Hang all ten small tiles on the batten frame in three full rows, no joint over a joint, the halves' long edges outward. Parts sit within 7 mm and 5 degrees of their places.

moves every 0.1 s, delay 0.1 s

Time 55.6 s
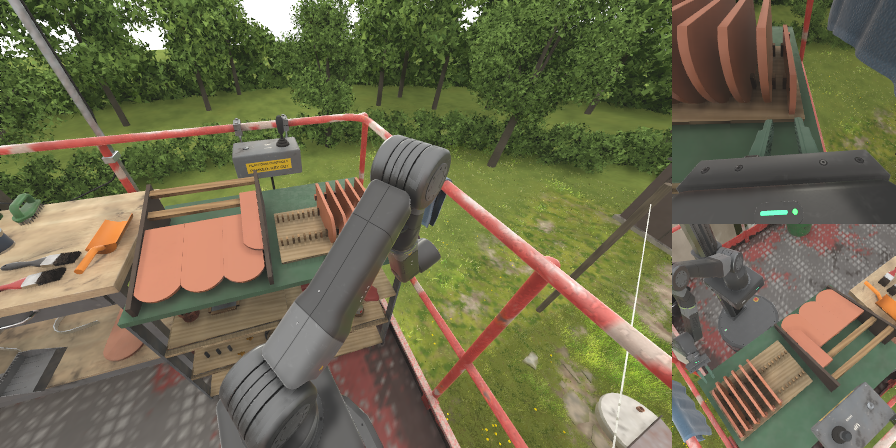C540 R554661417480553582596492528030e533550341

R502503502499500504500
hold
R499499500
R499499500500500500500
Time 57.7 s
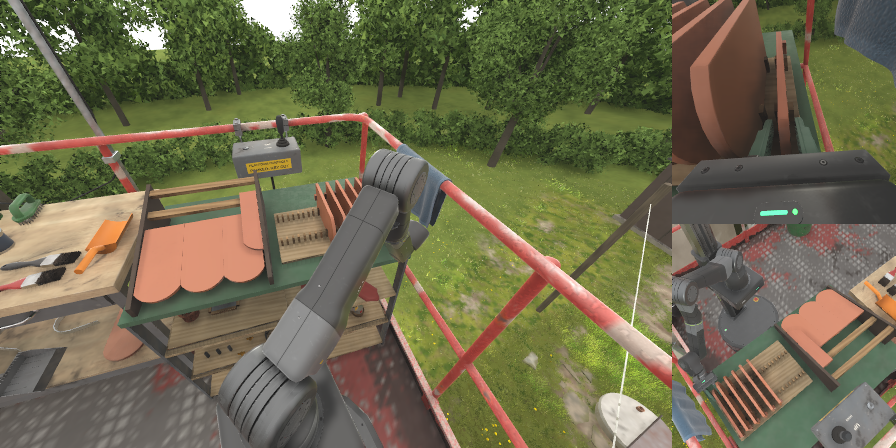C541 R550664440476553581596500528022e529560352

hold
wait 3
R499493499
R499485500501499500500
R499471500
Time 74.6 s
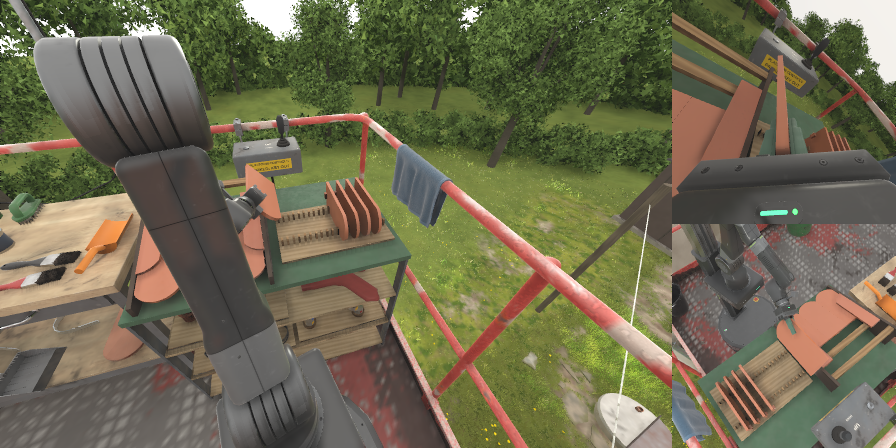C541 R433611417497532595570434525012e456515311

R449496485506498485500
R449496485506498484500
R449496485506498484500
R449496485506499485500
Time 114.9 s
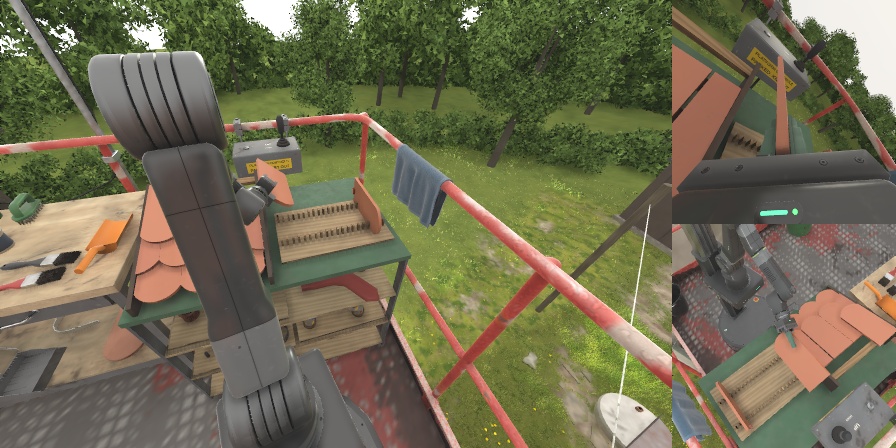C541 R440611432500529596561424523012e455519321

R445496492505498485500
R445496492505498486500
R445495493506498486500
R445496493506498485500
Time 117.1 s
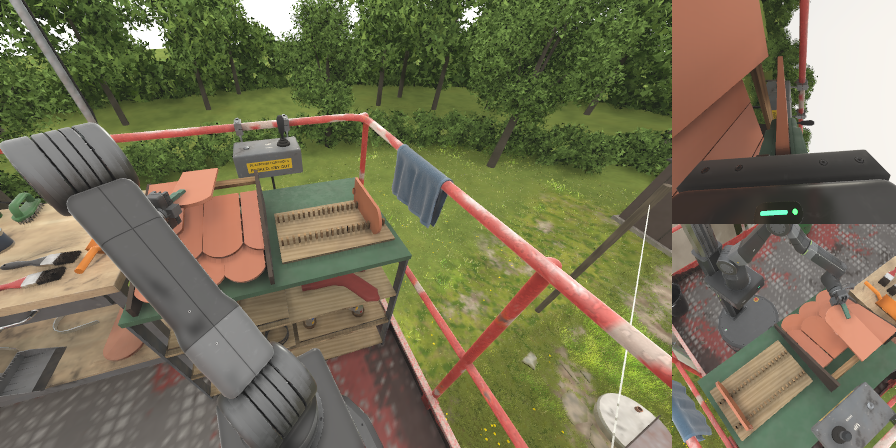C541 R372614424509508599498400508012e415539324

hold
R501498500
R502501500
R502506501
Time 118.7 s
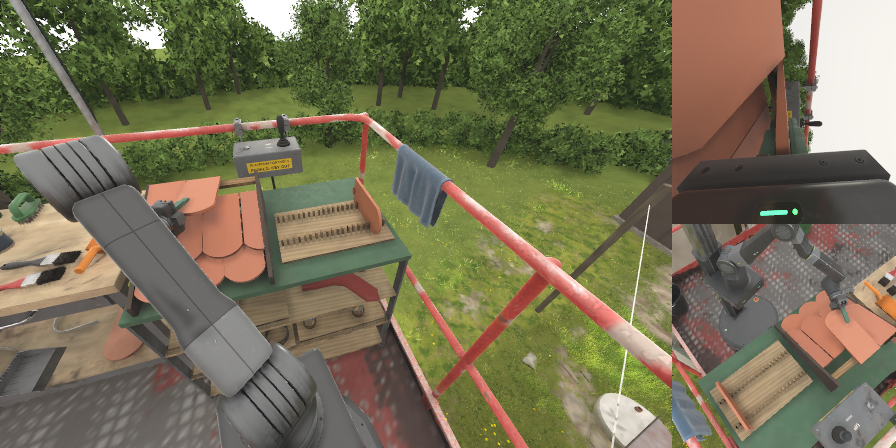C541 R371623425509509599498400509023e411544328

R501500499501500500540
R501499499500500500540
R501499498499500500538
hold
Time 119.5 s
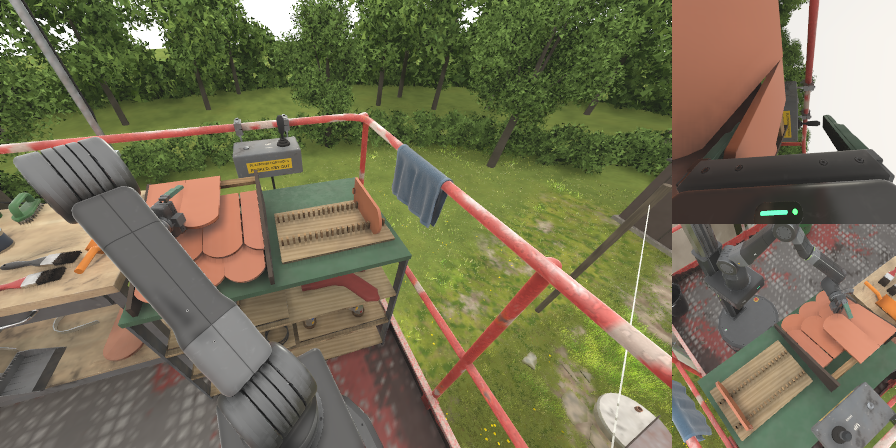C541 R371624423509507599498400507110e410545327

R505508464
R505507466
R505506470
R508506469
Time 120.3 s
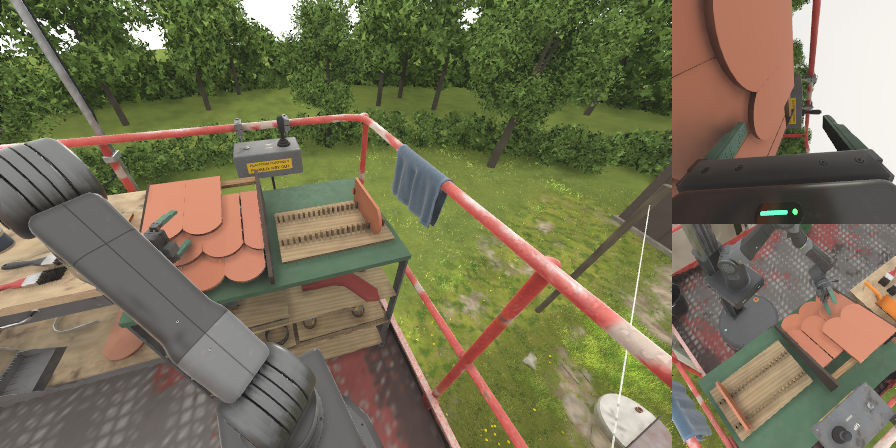C540 R377630398509508599500400508110e407541317

R540500505497500512460
R543500505497500513500
R546501505497501513460
R550501505496501513460
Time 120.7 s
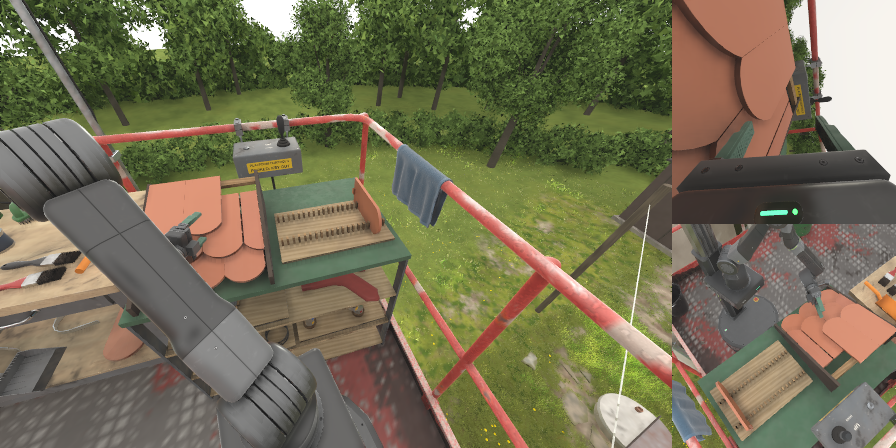C540 R393630400507513599516402512078e416535318

R552502505496501513460
R554502506497501513500
R554503506497501513500
R555503506497501512500
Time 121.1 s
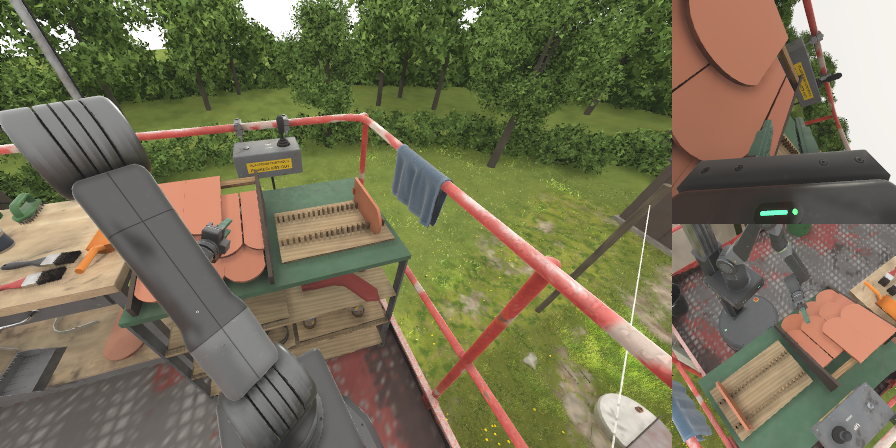C540 R415631403505520598535408517030e427529322

R555503505497501512500
R555503505497501512500
R555504506497501512500
R555504506497501512500
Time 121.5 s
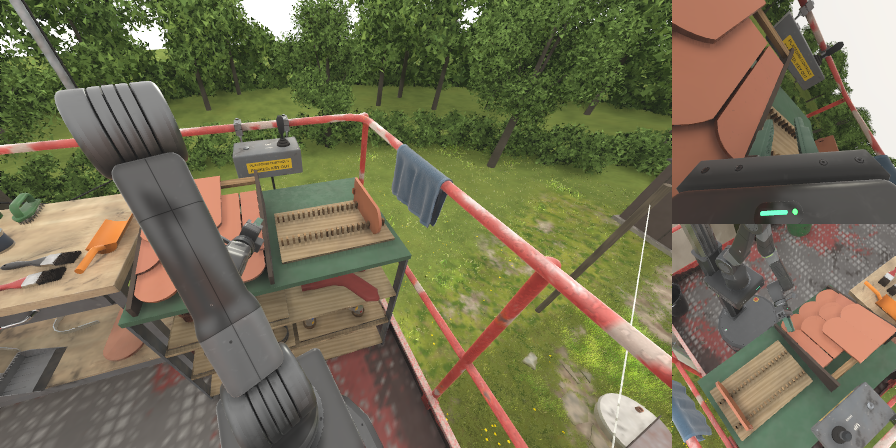C540 R438633406501525597551417521030e439527328

R555504505497501512500
R554504505497501511500
R554505506497501511500
R554505506497501512500
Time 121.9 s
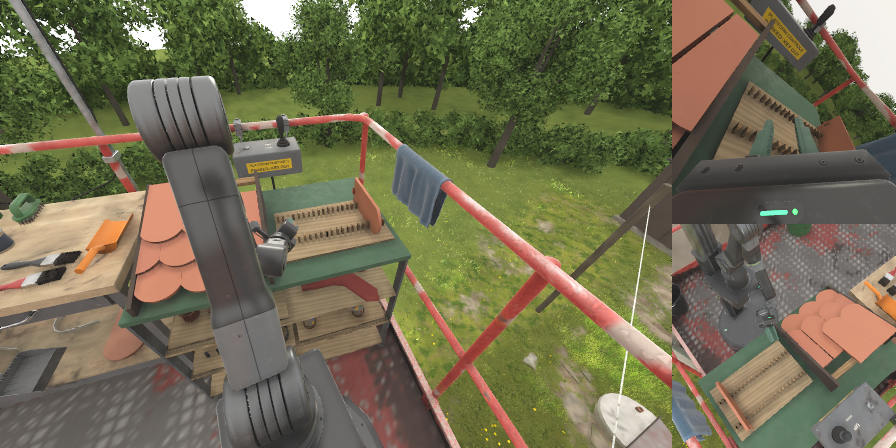C540 R462635409497530595565428524030e454526335

R554505505497501512500
R553505505497501511500
R553505505498501512500
R553505506498501512500
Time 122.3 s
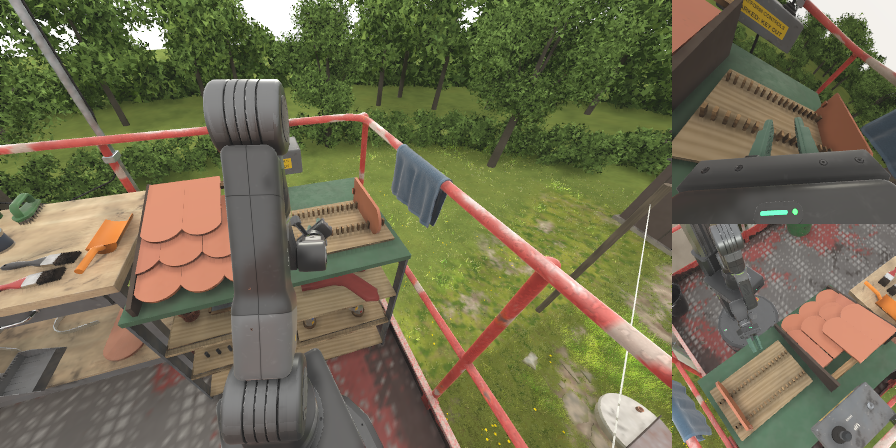C540 R486638411493534594577442527030e473528341

R553506506497500512500
R552506505497500512500
R552506505497501513500
R549506505497501513500
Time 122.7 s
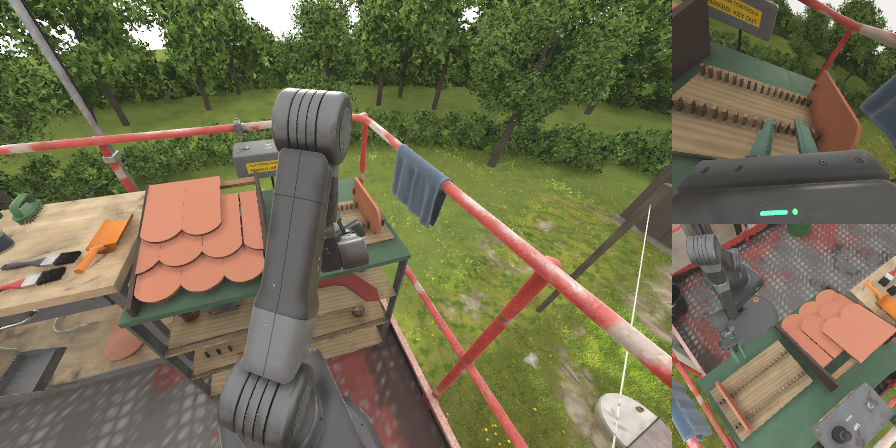C540 R509640414487536592587459528030e496532343

R547506505497500513500
R544505504497500513500
R542506504496501513500
R537506504496501513500
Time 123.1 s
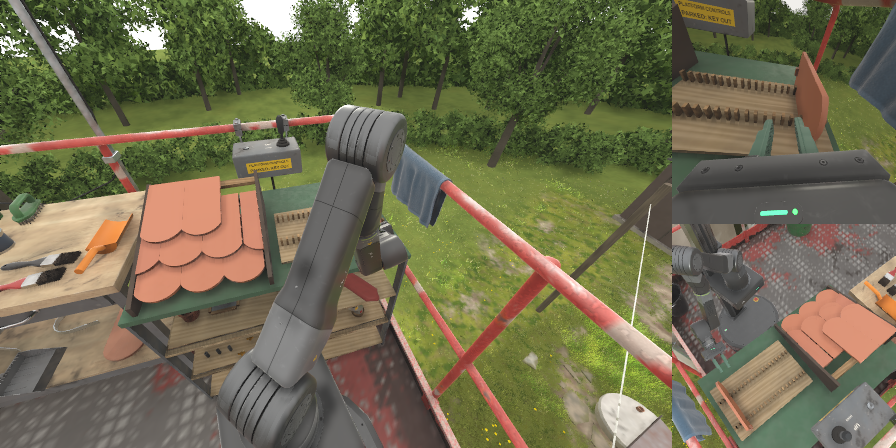C540 R530643417480537591593478529030e515538341

R531505503497501512500
R521504502498500510500
R512502501498500507500
R505501500
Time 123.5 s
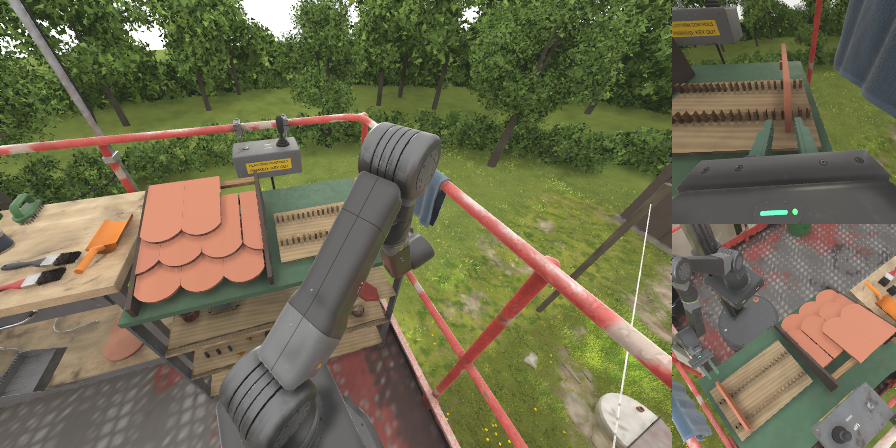C540 R543646418474538589596497529030e526544339

R501499499500500501500
hold
hold
hold
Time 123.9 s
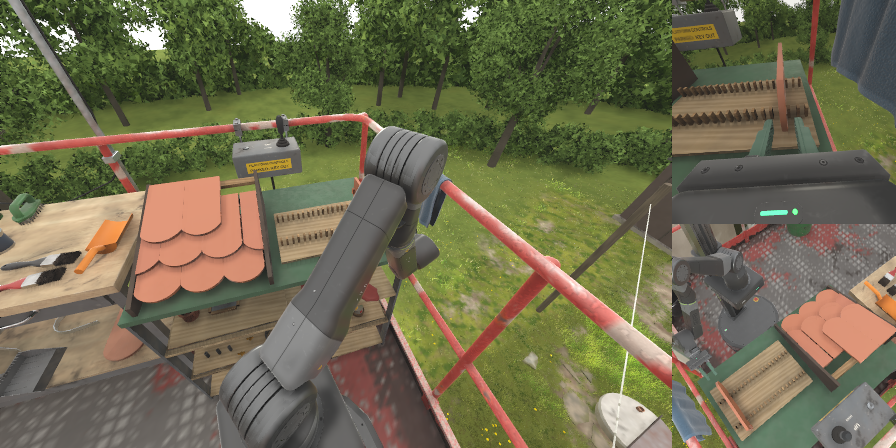C540 R545646418473538588596500529030e528544338

hold
R498500500
R497500500
R497500500
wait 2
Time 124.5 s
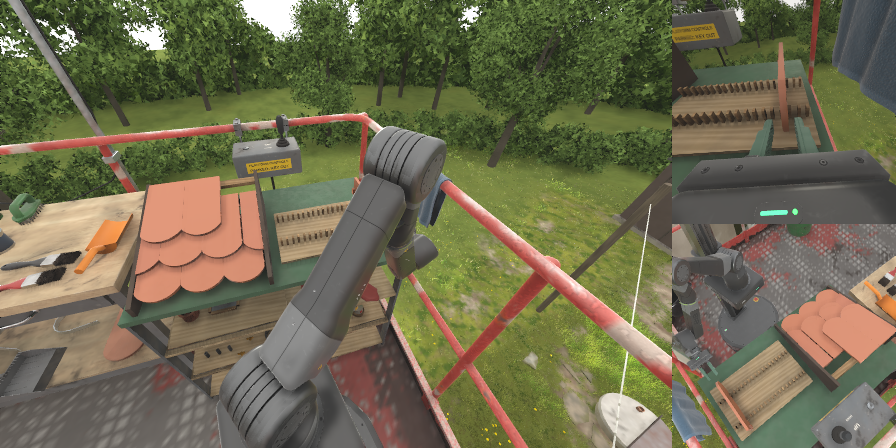C540 R544647418473538588596500529030e528544339

R499499501
R496499512
R492499524500501500500
R488500535
R486499541
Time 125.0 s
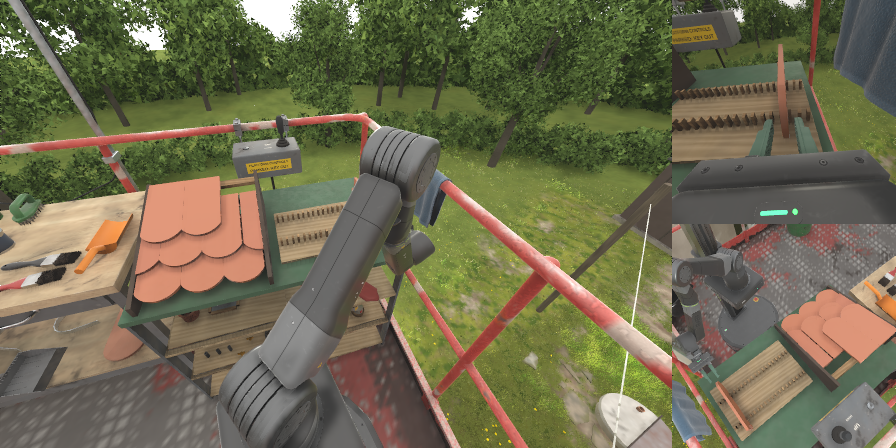C540 R543646424473538589596500529030e526545342

R486499542
R487499539
R490499529
R494499519501500500470
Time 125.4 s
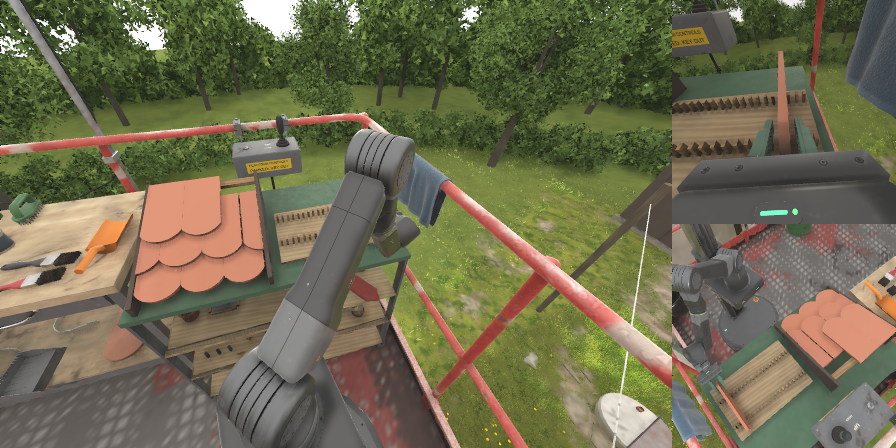C541 R537647442474538589596500528030e520549350

R497499509
R498499503
R499498500
hold
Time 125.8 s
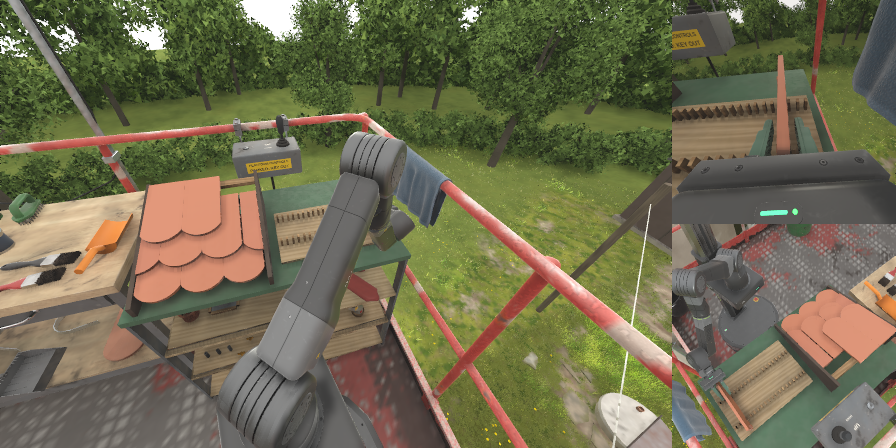C541 R536647447474537589596500528024e518551353

hold
hold
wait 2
R498493500
R498485500
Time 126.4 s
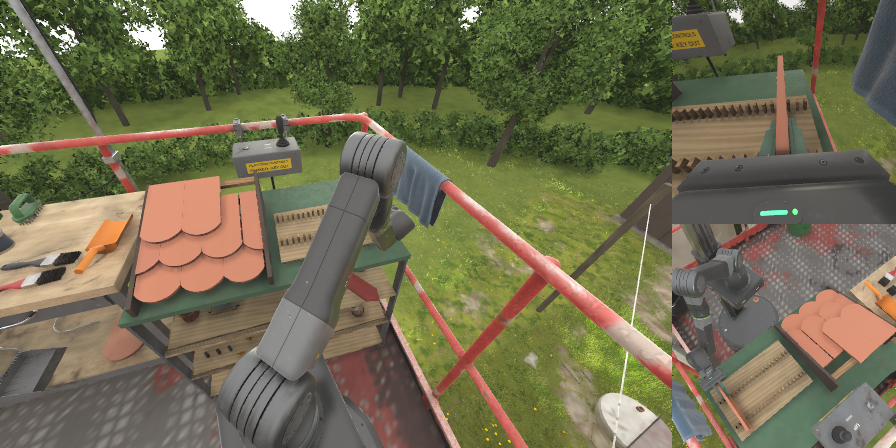C541 R536647447474538589596500528012e518551353

R499471499502500500500
R498460498
R494452497504500498500
R489451497504499494500
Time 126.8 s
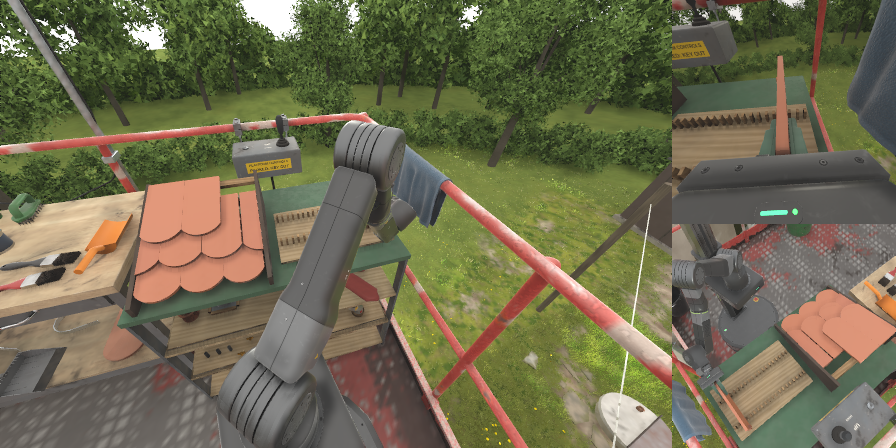C541 R535635447474539589596499528012e515545348

R479453497506499491500
R470458496506499488500
R460464495506499486500
R454472494506499486500
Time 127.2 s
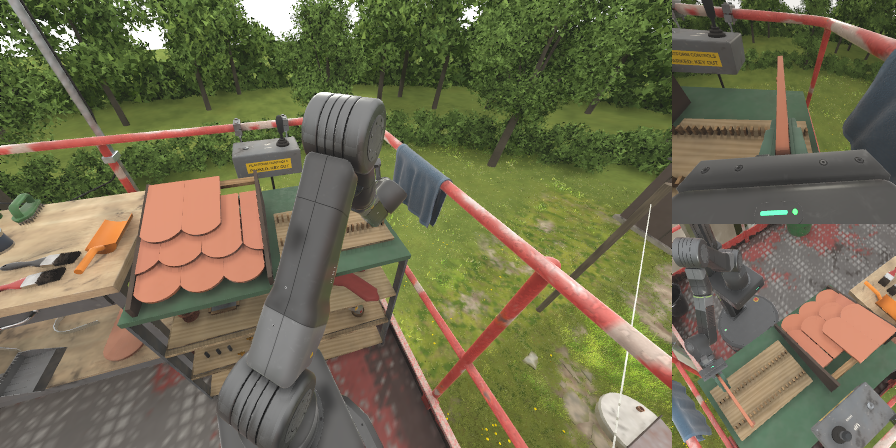C541 R525617446480539590594482528012e504532339

R450483494506499486500
R448491494506498485500
R448496494506498485500
R448496493506498485500
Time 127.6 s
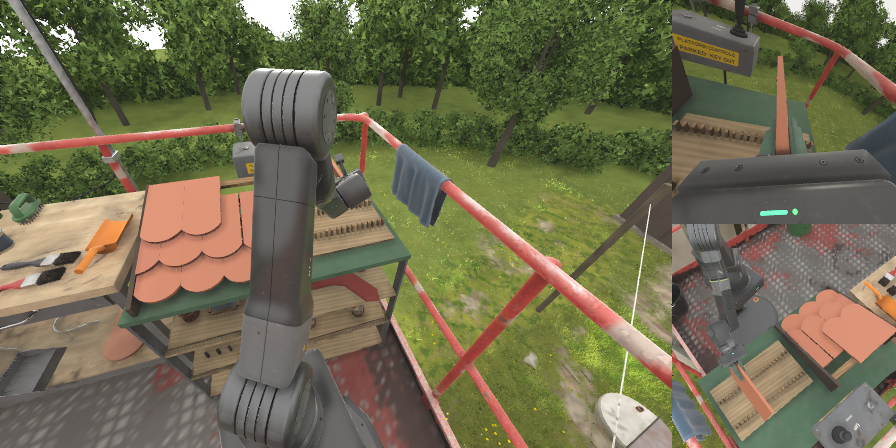C541 R504611444488537592587459528012e487524333

R448497493506498485500
R448496493506499485500
R448497493506499485500
R447496493506498484500
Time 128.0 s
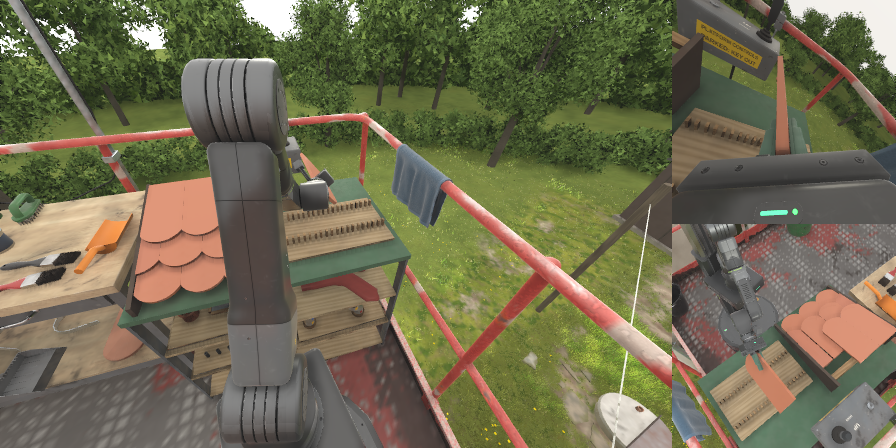C541 R481611441495533594575439525012e473521329

R447496493506498484500
R447496493506499484500
R448495494506499484500
R448496493506498484500
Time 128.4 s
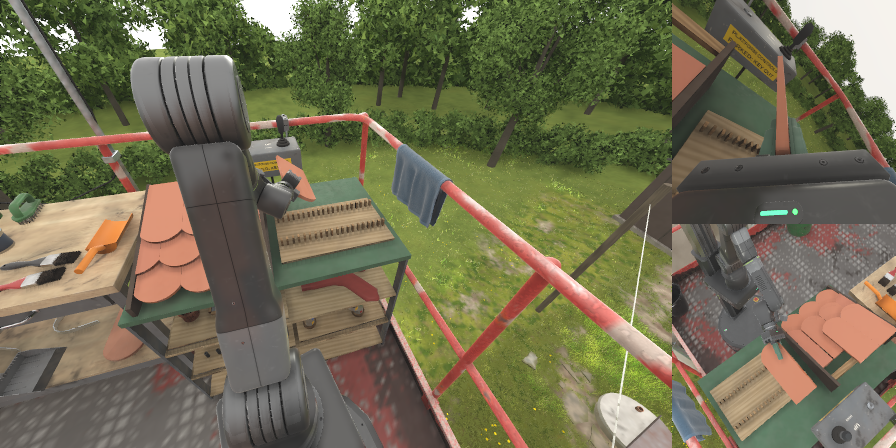C541 R458611439501528596558422522012e462520326

R448496493506498485500
R447497493506498485500
R447495494506498484500
R447496494506499484500
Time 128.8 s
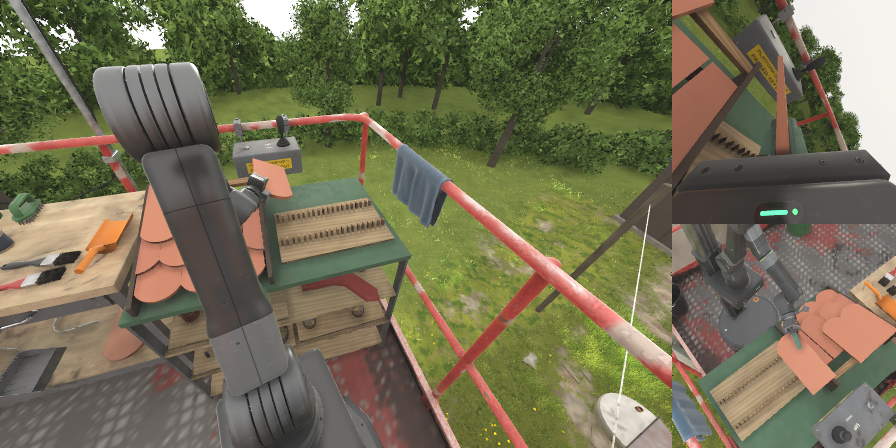C541 R436611436505521598538409518012e452522325

R447496494506499484500
R448498494506498484500
R454502494506498484500
R461507495506498485500
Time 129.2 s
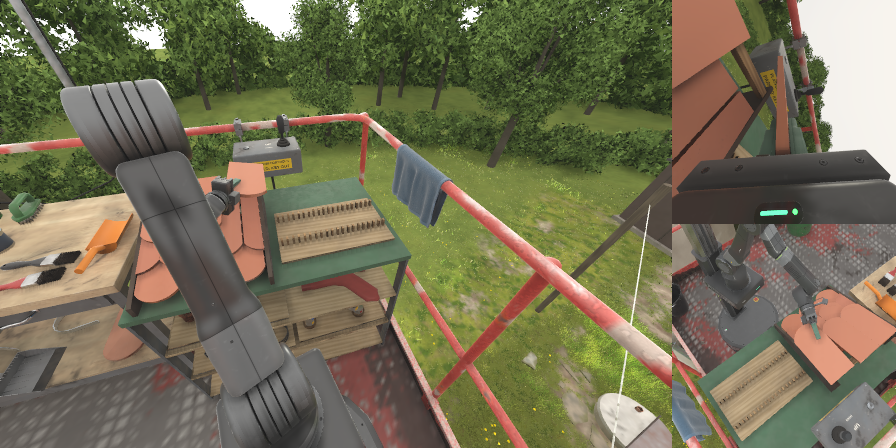C541 R413611434508514599515402513012e439526327

R473507497505499488500
R484505498504499491500
R494501498
R499498499503500498500
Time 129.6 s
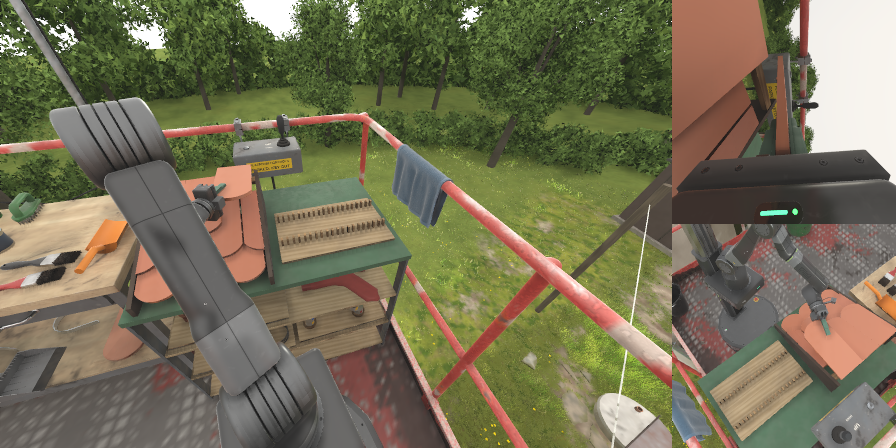C541 R402615433509509599498400509012e430532329

hold
R501497499502500500500
hold
R501498500
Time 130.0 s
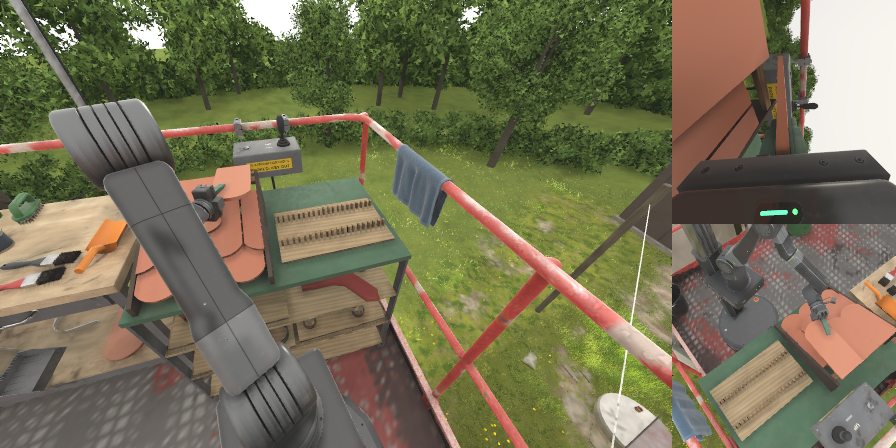C541 R402614433509509599498400509012e429533329

R501501501
R501505502502500499500
R501509502
R500511503503500499500
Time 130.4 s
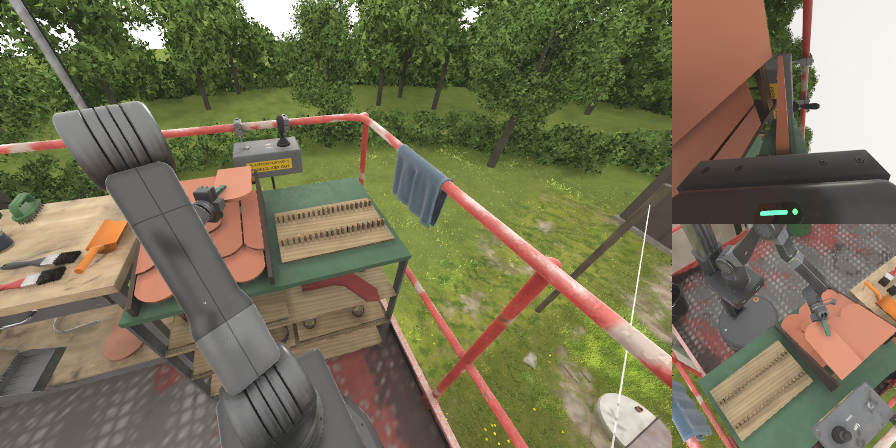C541 R402617434509509599498400509012e428534330

R500509502
R500506501
R501503500
R501502500
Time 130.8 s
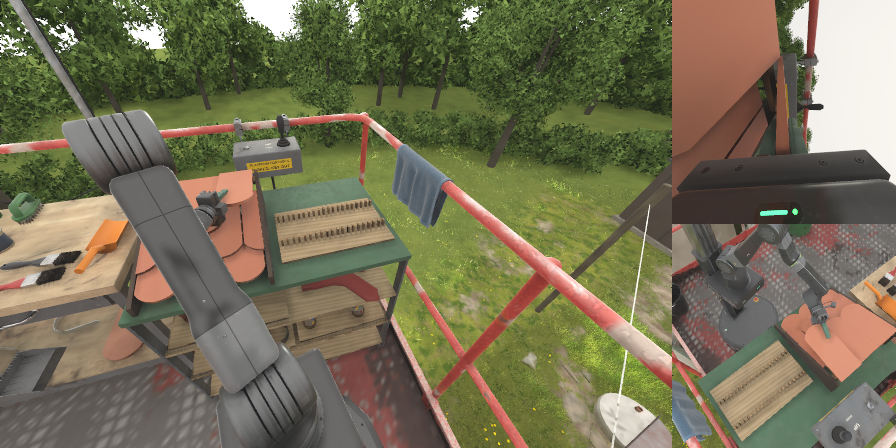C541 R402622435509508599497400509012e426537333

R501502500
R501502499501500500540
R501501498501500500540
R501499498502500500540
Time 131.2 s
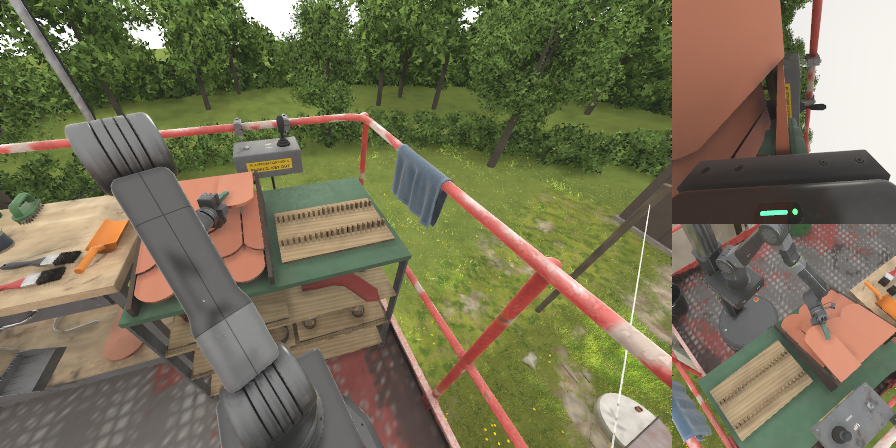C541 R402624435509509599498400510012e425538334

R501498498502500500540
R501498498502501500540
R501500498501500500540
R500499499500500500540
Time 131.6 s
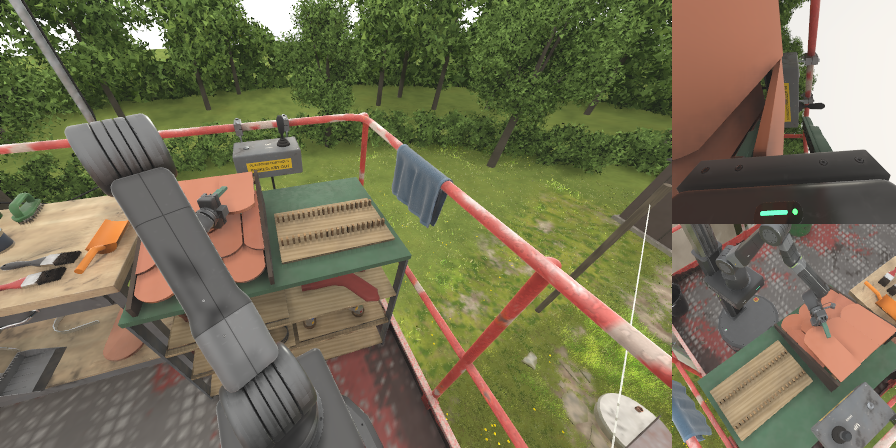C541 R402624435509507599498400507053e424539335

R501498499499500500540
R501499499499500500540
R501499499500500500540
R501499499500500500540
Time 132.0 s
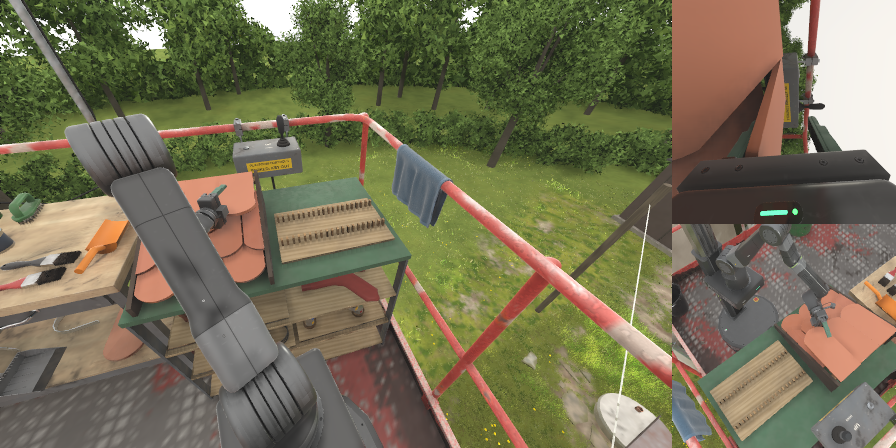C541 R402624435509507599498400507078e424539335

R501499498499500500521
hold
hold
hold
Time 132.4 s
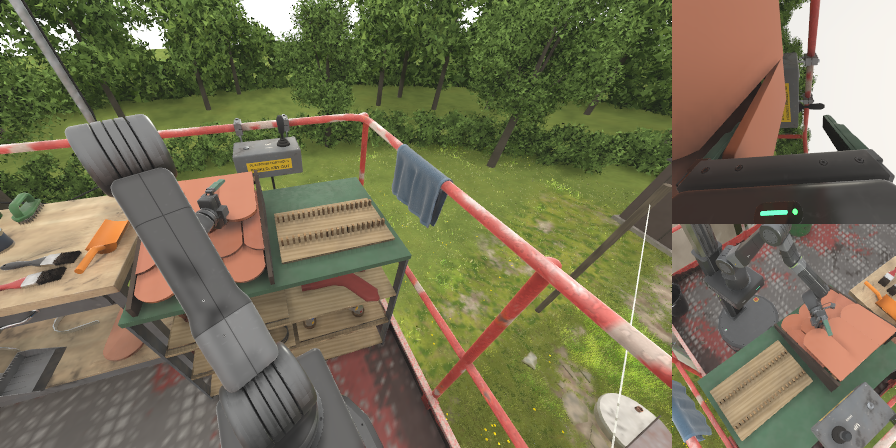C541 R402624435509507599498400507110e424539335

hold
R502501487
R503505475
R504507466
R505508464
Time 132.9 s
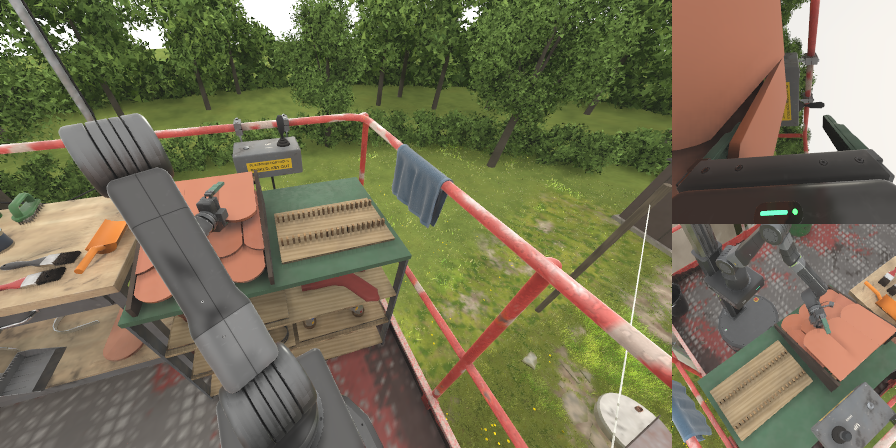C541 R403625430509507599498400507110e423538333

R505508465
R505507469
R507506469
R508505466
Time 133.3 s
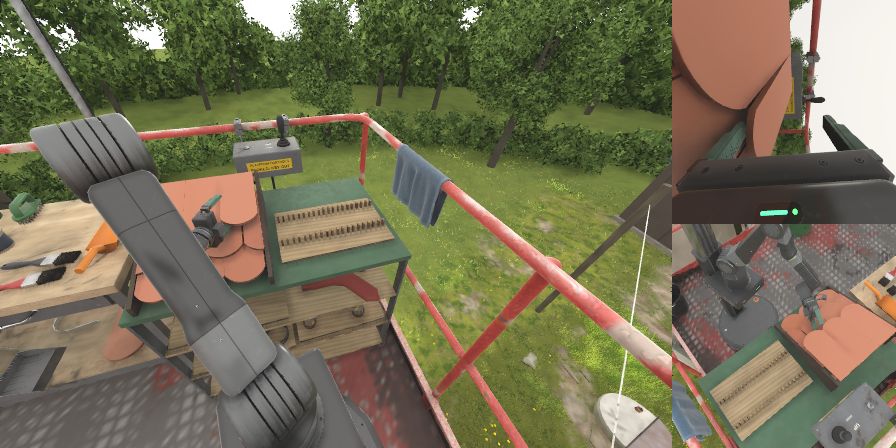C541 R404628416509507599498400508110e421537328

R503500468
R495495472
R489490469
R486487462
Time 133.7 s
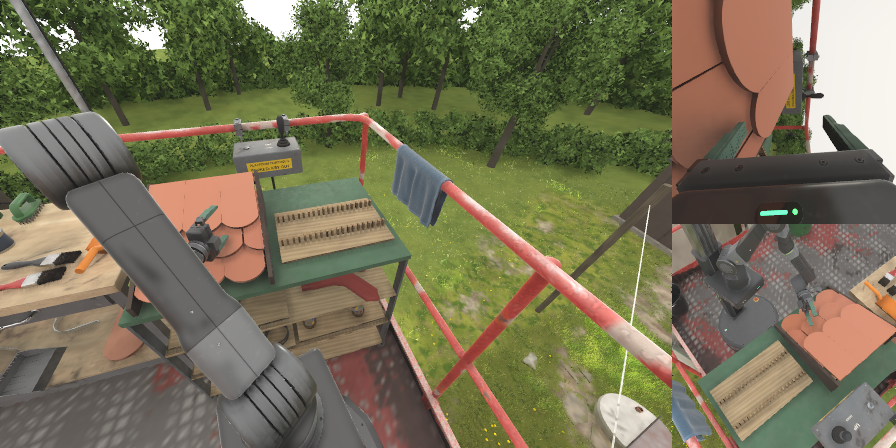C540 R405629403509508599498400508110e418534322

R485485457
R484485457
R485486458
R486486459
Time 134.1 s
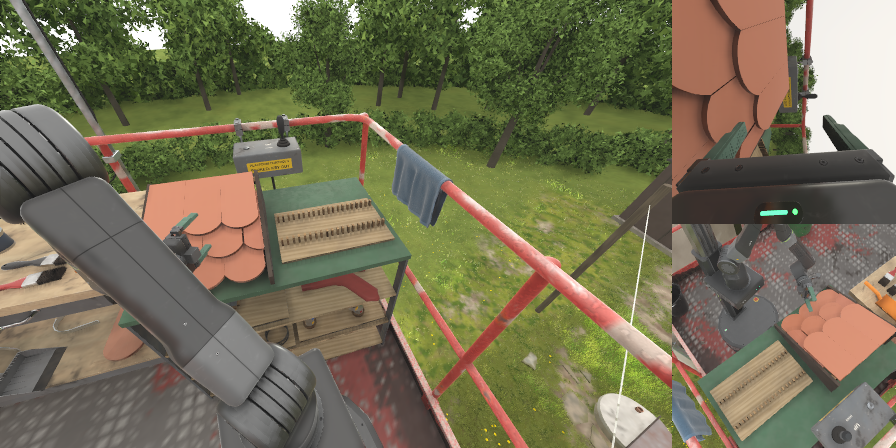C540 R398623385509508599498400508110e418529309

R488488466
R491491474
R495494487
R499498496
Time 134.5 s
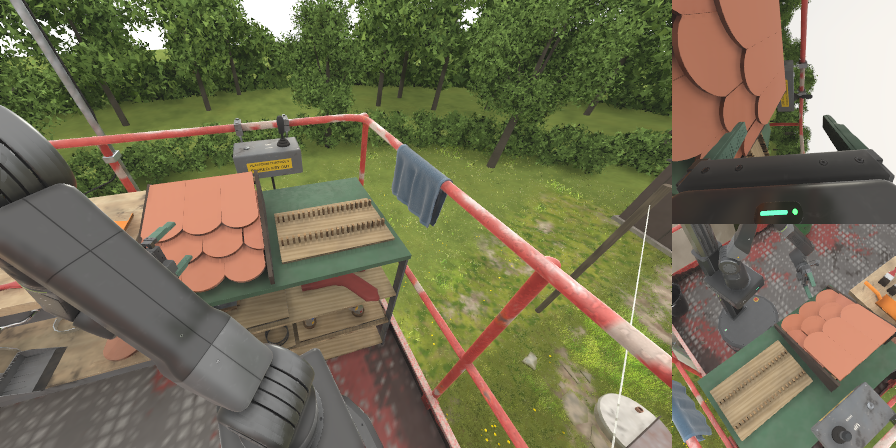C540 R392618370509508599498400508110e420526299

hold
hold
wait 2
R502499501
R503499501
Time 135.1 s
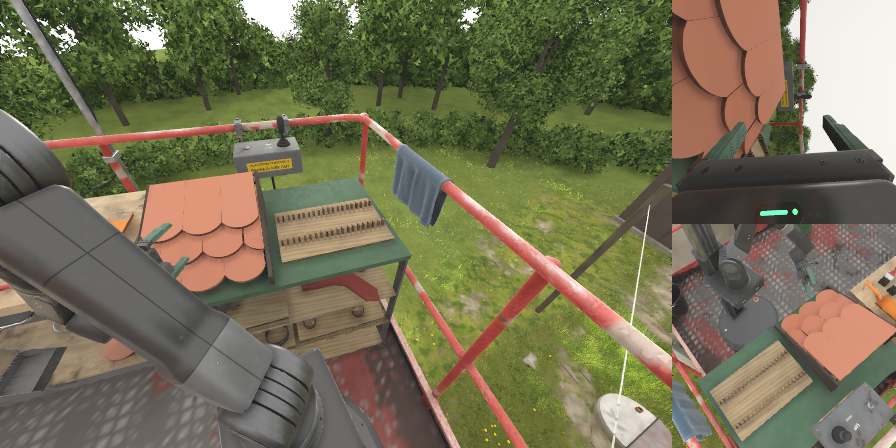C540 R392618369509508599498400508110e420525298

hold
hold
hold
hold
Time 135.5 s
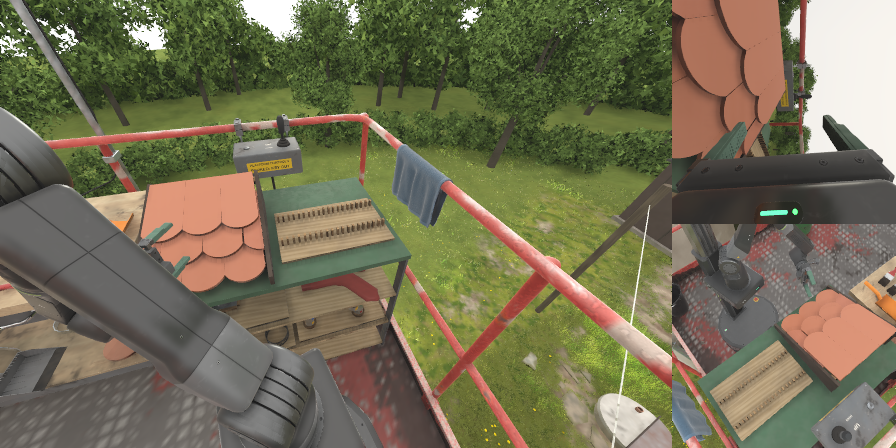C540 R392618369509508599498400508110e420525298

hold
hold
hold
hold
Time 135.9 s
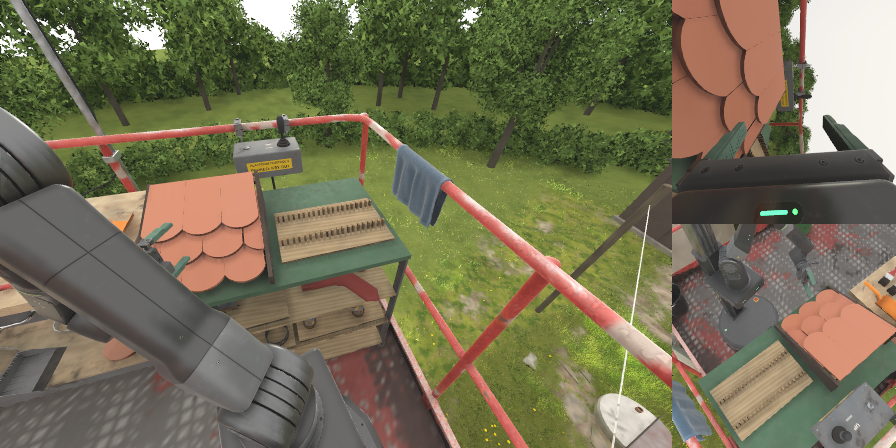C540 R392618369509508599498400508110e420525298

hold
hold
hold
hold
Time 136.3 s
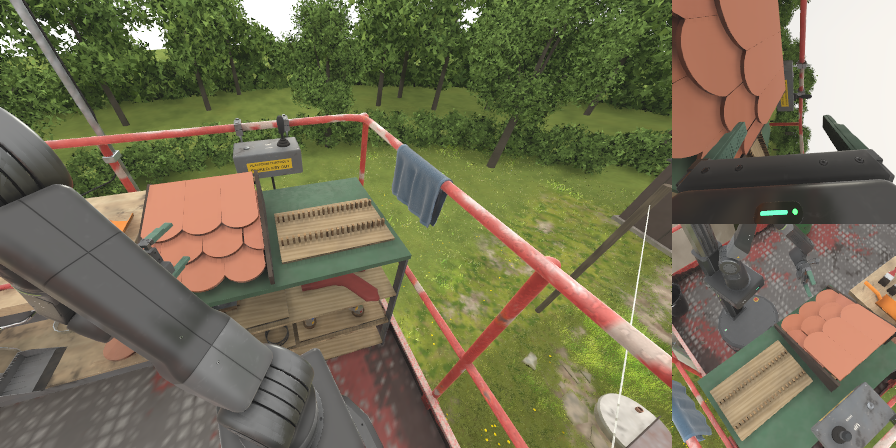C540 R392618369509508599498400508110e420525298

done
